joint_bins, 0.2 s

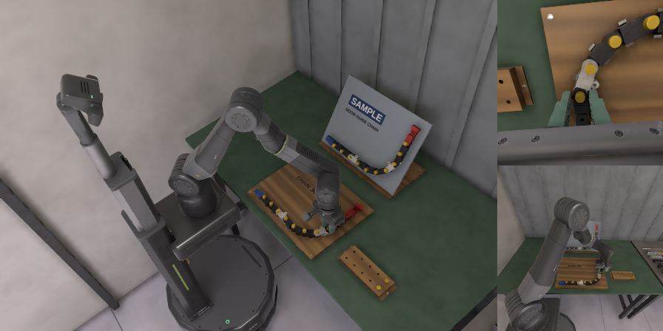R joints 49 45 85 0 50 131, 350 -430 45, 0 0 -100, 0 100 0, 26. Torso joints 481. Base. Camera -204 -1047 1393, 29 59 -76, 80 -59 -15

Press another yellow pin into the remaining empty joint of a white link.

128 128 128 128 128 128 59 128 128 128 128
